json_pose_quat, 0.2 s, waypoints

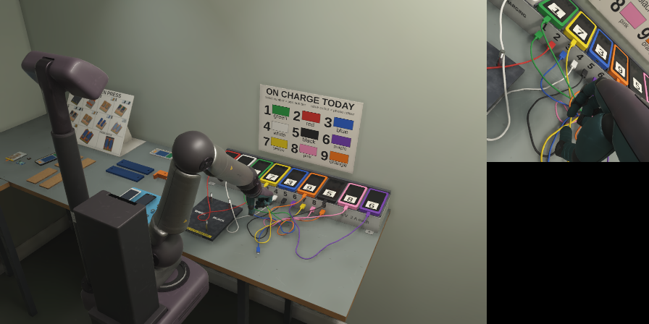R 456 -87 909, -1 0 -100, 100 5 -1, 6, tips 17 32 107, 18 62 108, 6 43 74, -10 41 65, -22 39 59. Base. Camera -622 -645 1802, 76 43 -49, 49 -87 0
{"arm": {"position": [0.456, -0.087, 0.909], "rotation": [0.002, -0.691, -0.723, 0.003], "gripper": 0.006, "thumb": [0.017, 0.032, 0.107], "index": [0.018, 0.062, 0.108], "middle": [0.006, 0.043, 0.074], "ring": [-0.010, 0.041, 0.065], "little": [-0.022, 0.039, 0.059]}, "base": [0.000, 0.000, 0.000]}

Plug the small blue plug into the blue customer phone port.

{"arm": {"position": [0.445, -0.098, 0.912], "rotation": [0.002, -0.566, -0.825, -0.001], "little": [-0.021, 0.039, 0.059]}}
